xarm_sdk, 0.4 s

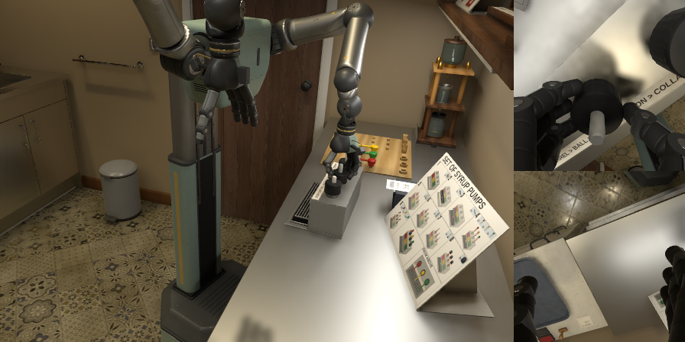R 450 -500 1320, 0 0 -100, 0 100 0, 126, tips 0 -75 145, 23 74 147, 0 74 147, -23 74 147. L 503 37 1015, -1 0 -100, -55 -83 0, 50, tips 0 32 145, 23 -25 146, 0 -35 147, -23 -27 146. Base. Camera 974 -1141 1626, -51 74 -44, 82 58 3
right.set_servo_cartesian([449.5, -500.4, 1319.9, 179.9, -0.1, 180.0])
right.set_gripper_position(850)
right.move_thumb(0.0, -75.3, 145.1)
right.move_index(23.0, 73.6, 146.7)
right.move_middle(0.0, 73.6, 146.7)
right.move_ring(-23.0, 73.6, 146.7)
left.set_servo_cartesian([503.0, 36.8, 1015.2, 179.8, 0.4, -33.4])
left.set_gripper_position(337)
left.move_thumb(0.0, 32.3, 144.9)
left.move_index(23.0, -24.8, 145.6)
left.move_middle(0.0, -35.5, 147.2)
left.move_ring(-23.0, -27.1, 146.3)
base.move(0.0, 0.0, 0.0)

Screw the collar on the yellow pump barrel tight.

right.set_servo_cartesian([449.2, -500.2, 1320.1, 179.9, -0.1, 180.0])
left.set_servo_cartesian([503.2, 37.5, 1016.5, 179.8, 0.4, -33.3])
left.set_gripper_position(447)
left.move_thumb(0.0, 40.5, 144.7)
left.move_index(23.0, -40.9, 145.6)
left.move_middle(0.0, -42.7, 146.3)
left.move_ring(-23.0, -39.1, 146.3)
